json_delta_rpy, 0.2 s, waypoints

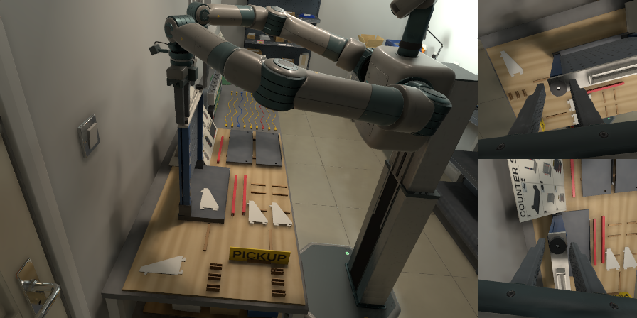R 753 -166 437, 0 -1 -100, -97 23 0, 42. L 749 155 437, -1 0 -100, -11 -99 0, 42. Base. Camera 551 1063 861, 1 -85 -53, -100 -6 7

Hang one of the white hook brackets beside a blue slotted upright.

{"right": {"position": {"x": -1.1, "y": 0.0, "z": 31.0}}, "left": {"position": {"x": -0.2, "y": -0.5, "z": 30.9}, "rotation": {"roll": 0.0, "pitch": -0.1, "yaw": -0.1}}, "base": {"forward": 0.1, "left": -0.1, "turn_left": 0.0}}
